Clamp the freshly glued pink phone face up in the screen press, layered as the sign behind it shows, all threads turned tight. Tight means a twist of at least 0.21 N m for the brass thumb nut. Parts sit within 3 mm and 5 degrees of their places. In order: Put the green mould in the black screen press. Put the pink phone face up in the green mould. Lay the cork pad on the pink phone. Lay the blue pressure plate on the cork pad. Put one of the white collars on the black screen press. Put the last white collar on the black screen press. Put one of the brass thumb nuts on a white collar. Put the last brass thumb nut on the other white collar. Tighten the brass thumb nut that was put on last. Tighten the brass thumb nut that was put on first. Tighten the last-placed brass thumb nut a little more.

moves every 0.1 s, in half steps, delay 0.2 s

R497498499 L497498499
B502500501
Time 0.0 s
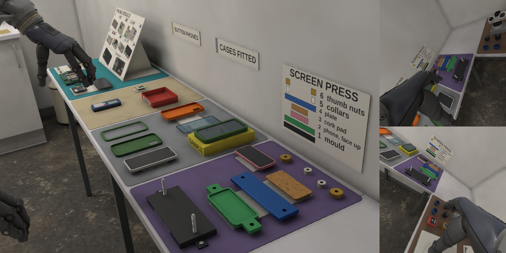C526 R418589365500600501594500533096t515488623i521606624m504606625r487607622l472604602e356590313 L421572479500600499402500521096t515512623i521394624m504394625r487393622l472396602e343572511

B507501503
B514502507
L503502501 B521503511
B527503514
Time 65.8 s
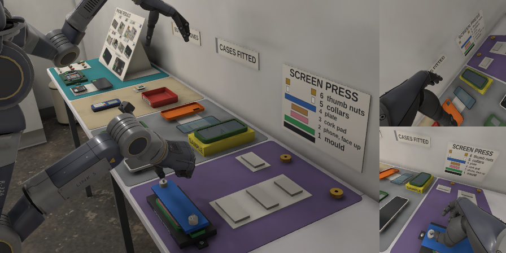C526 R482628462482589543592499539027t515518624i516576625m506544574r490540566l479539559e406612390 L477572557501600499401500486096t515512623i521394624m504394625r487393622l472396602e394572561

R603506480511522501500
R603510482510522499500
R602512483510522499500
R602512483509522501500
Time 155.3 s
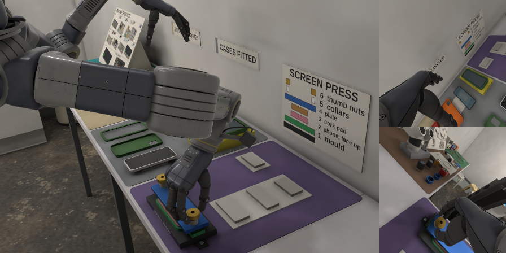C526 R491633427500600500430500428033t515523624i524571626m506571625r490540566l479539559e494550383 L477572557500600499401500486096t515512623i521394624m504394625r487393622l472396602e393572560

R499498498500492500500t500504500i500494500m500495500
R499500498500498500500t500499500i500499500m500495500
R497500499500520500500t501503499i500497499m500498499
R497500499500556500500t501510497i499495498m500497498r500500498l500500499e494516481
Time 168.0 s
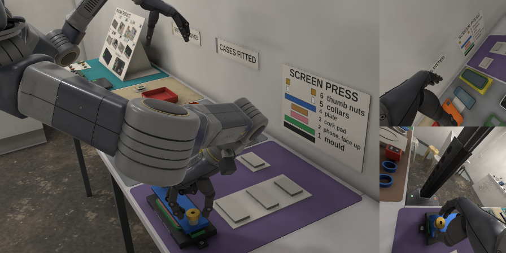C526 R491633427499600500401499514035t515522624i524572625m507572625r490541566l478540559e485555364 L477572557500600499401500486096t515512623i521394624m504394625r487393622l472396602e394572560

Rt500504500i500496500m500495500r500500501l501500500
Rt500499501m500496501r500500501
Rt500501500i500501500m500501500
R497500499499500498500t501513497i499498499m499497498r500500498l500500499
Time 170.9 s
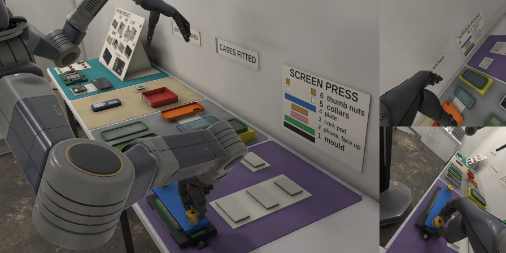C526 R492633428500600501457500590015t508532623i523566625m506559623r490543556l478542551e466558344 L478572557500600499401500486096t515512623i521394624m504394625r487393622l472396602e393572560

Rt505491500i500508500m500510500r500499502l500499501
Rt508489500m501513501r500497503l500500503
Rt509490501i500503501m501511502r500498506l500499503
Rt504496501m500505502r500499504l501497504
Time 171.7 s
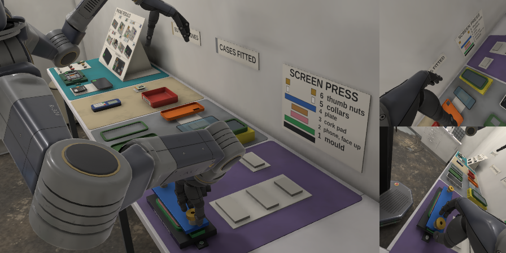C526 R491633428500600500457500590042t515518624i523574626m506575625r490540561l479539557e466558344 L477572557500600499401500486096t515512623i521394624m504394625r487393622l472396602e394572560

R492478509500440500500r500500502e550486541
R486486523500422500500r500500502e566492565
R480494542500412500500r500500502e576496589
R469496560500408500500e579496613
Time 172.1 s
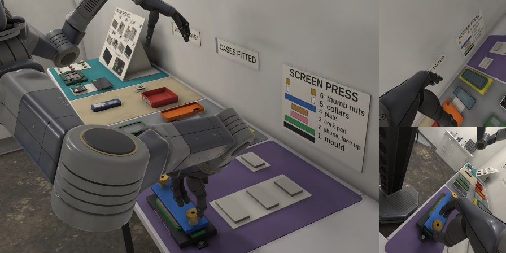C526 R490628428500600500433500574040t515519625i523574626m506574625r490540564l479539560e473555348 L477572557500600499401500486096t515512623i521394624m504394625r487393622l472396602e394572560

R460498573499406498500e572498630
R456500581499406498500e560500645
R455500583500406500500e545498656
R456498581500406500500e526496657
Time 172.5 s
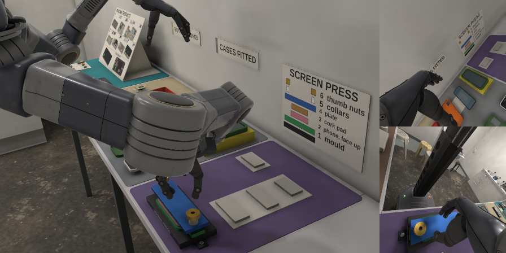C526 R485628441500600500401500514040t515519625i523574626m506574625r490540566l479539560e489554372 L478572557500600499401500486096t515512623i521394624m504394625r487393622l472396602e394572560

R460498573500406500500e508492653
R467498556500406500500e494490630
R477500539502406499500e487484607
R486508521502410499500e485484584
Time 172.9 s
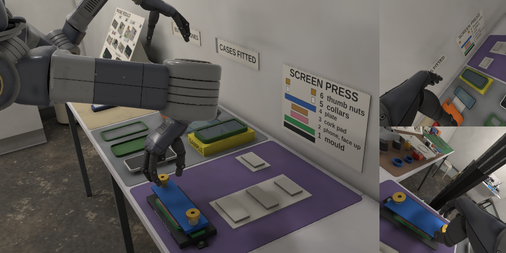C526 R475628458499600500417499444040t515519625i523574626m506574625r490540566l479539560e496553405 L477572557500600499401500486096t515512623i521394624m504394625r487393622l472396602e394572561

R494520506499418498500
R499524498500432500500t500503500i500497500m500499500
R499520496500448500500t500512498i500493499m500495499r500500498l500500498
R499512496500468500500t500503499i500497499m500499499r499500500l501500500
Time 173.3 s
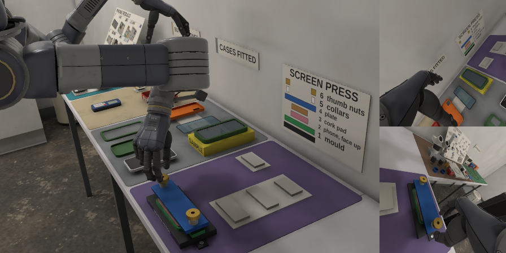C526 R472630464500600500471500404040t515519625i523574626m506574625r490540566l479539560e493551424 L477572557500600499401500486096t515512623i521394624m504394625r487393622l472396602e394572560

R499504498500488500500t501511498i500494499m500494499r500500499l500500498
Rt500497501i500502500m500500501r500500501l500500501
Rm500500501
Rt499494501
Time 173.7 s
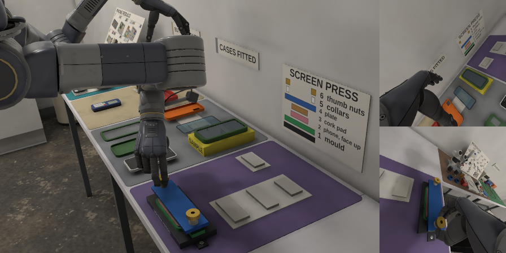C526 R472633464500600499498499400028t515527623i523569625m506571624r490540565l479539559e491551427 L477572557500600499401500486096t515512623i521394624m504394625r487393622l472396602e394572560

hold
Rt500499500
Rt500505500i500492500m500495500
Ri500490500
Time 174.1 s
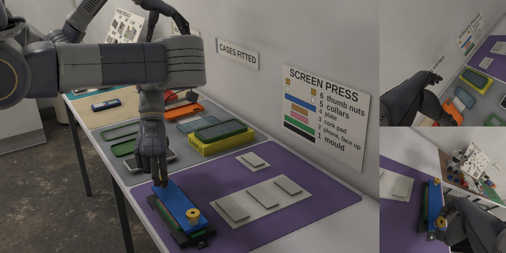C526 R472633464500600499497499400033t515523624i523571625m506571625r490540566l478539560e491551427 L477572557500600499401500486096t515512623i521394624m504394625r487393622l472396602e394572560

Rt500505500i500495500m500495500
Rt500504500i500502500m500501500
Rt500499500i500500499m500499500
Rt501509498i499492498m500494498r500500499l500500499
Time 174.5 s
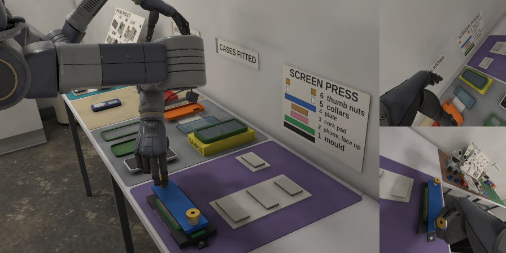C526 R472633464500600499497499400024t515527624i524566626m506567626r490540566l478539560e491551427 L477572557500600499401500486096t515512623i521394624m504394625r487393622l472396602e394572560

Rt502520494i498486497m499488496r500500497l501500497
Rt502524492i498484496m499486495
R497500499502512499500t502526490i498484495m499486494r500500497l501501497
R497500499502534499500i498485495r500500497e502504493
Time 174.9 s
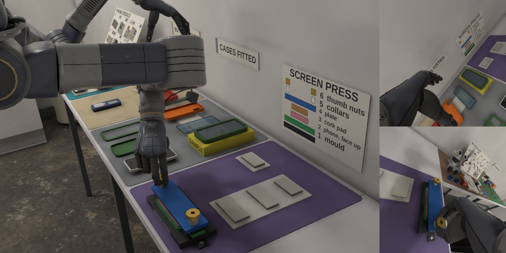C526 R472633464500600499497499400020t515530624i524565626m506566625r490540564l479539558e491551427 L477572557500600499401500486096t515512623i521394624m504394625r487393622l472396602e394572560

R497500499500556500500t503525490r500500497l500500498
R497500499500576500500t504521492i497487496m500489496r500500497l500500498
R497498499503586501500t506523491i497486495m500488495l500500498e510522453
R496498499503588501500t507524491i497485495m500487495r500501497l500501498
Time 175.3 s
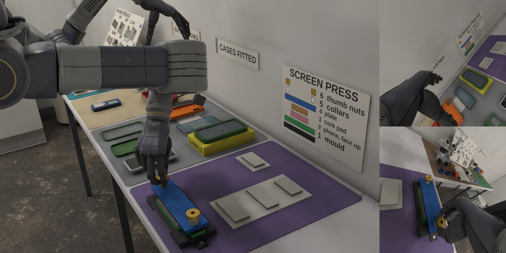C526 R473633464501600499466499406019t512531624i525564626m505565625r490540560l479540555e492552425 L477572557500600499401500486096t515512623i521394624m504394625r487393622l472396602e394572560

R496500499502586499500l500501498e508520439
R496498499500582500500l500501498
R496498499501574502500r499501499e502516439
R496500501503566501500
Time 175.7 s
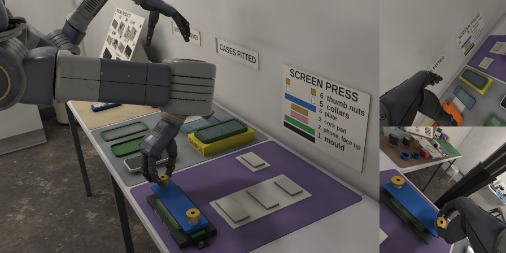C526 R473633464501600499416500446018t512531624i526563625m506565625r490541557l478541552e494557413 L478572557500600499401500486096t515512623i521394624m504394625r487393622l472396602e394572561

R496498501502560499500
R496498501502558499500t509524491m500489495r500501499l500501499e497508442
R496498501502558499500
R497498503502558499500t511523492r500501499
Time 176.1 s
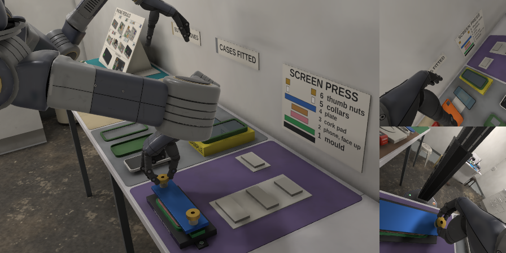C526 R473633464500600499400500492018t511531623i526563625m506565625r490542557l478541551e494560399 L477572557500600499401500486096t515512623i521394624m504394625r487393622l472396602e393572560

R497498503502560499500e488506443
R497498503502560499500
R497498503500560500500t513522492i495487495m500491497r500501500
R497498499500558500500
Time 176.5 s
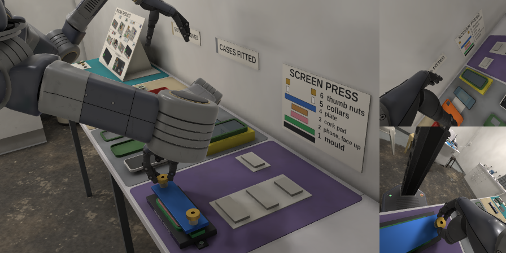C526 R473633464500600500406500535018t511530624i526563625m506564624r490543556l478542551e492562387 L477572557500600499401500486096t515512623i521394624m504394625r487393622l472396602e394572560

R497498497502558499500t514522492m500493498e484494448
R496498495502558499500t515522492m500496498
R494498495500558500500t516521493i497485495m500497499
R491498492498558501500
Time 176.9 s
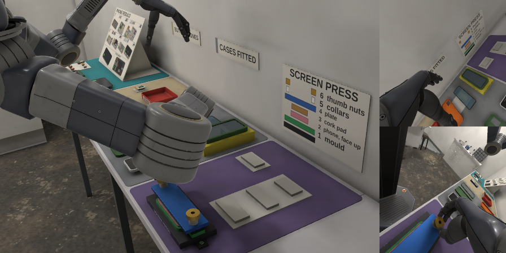C526 R473633465500600500431500572015t510531623i524564625m506559623r490543556l478542550e489562375 L478572557500600499401500486096t515512623i521394624m504394625r487393622l472396602e394572561

R487498493500544500500t517519493m500500501
R487498493500520500500t508516495i498489497m500497499e499488490
Rt509514496
Rt510512496i498490497m500498498
